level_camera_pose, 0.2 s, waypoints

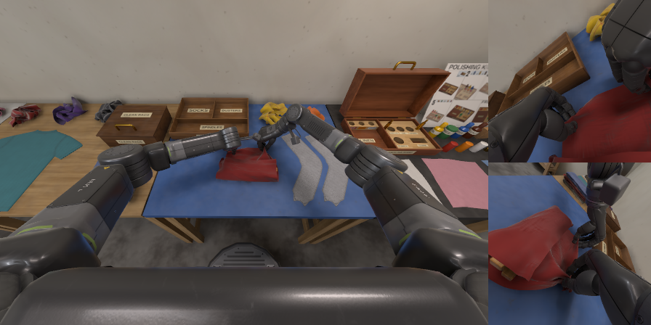R 98 591 497, 0 100 8, -100 0 1, 0, tips 17 44 125, 21 57 125, 3 50 127, -12 47 122, -27 48 110. L -52 609 498, 0 100 0, 16 0 -99, 7, tips 15 -35 124, 21 -58 125, 4 -57 125, -12 -54 122, -28 -54 110. Base. Head 0 54. Camera 623, 0 82 58, 100 0 0
R525648374500600508400500501000t500500500i500500500m500500500r500500500l500500500 L487652374500600500516500401007t500500500i500500500m500500500r500500500l500500500 B500500500 E500500

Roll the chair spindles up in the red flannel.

Rt500523490i499490496m501491495 L487653373500600500516500401001t500497500i500504500m500504500r500505500l501505500
